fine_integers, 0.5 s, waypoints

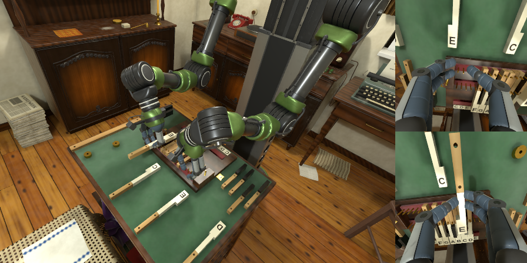R 570 -70 869, 0 -4 -100, -2 -100 4, 6, tips 0 -12 144, 12 12 146, -12 12 146. L 556 96 866, 1 4 -100, 0 -100 -4, 21, tips 0 19 146, 12 -18 147, -12 -18 146. Base. Camera 869 364 1397, -58 -47 -66, -70 71 11
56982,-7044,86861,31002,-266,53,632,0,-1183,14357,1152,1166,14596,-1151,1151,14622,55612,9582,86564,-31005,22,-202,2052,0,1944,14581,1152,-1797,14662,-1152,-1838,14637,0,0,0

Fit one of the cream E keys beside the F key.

47568,2109,86884,30649,-177,-56,0,0,1415,12866,1151,-1031,13459,-1152,-1132,13453,63909,23234,86644,-31295,104,-118,2074,0,1948,14586,1152,-1850,14667,-1151,-1856,14617,-4,3,-2
